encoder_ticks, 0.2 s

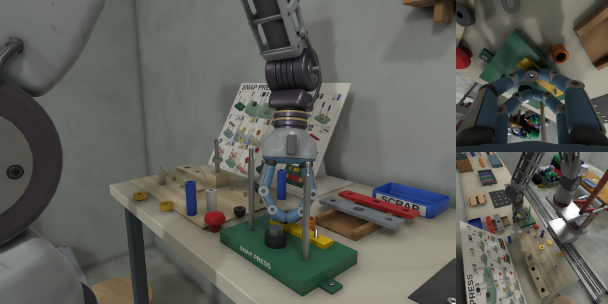R joints -11 29 118 -9 48 61, 711 49 870, -23 -17 -96, 73 -68 -5, 17, tips 18 -17 146, 18 16 146, -18 5 142, -18 -5 142. Torso joints 374. Camera 325 -316 1104, 57 79 -22, 81 -59 -2
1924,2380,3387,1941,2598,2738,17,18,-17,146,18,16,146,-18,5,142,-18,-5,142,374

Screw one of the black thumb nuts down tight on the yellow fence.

1955,2391,3365,2038,2636,2969,2,18,4,137,18,-12,132,-18,-11,133,-18,11,134,374
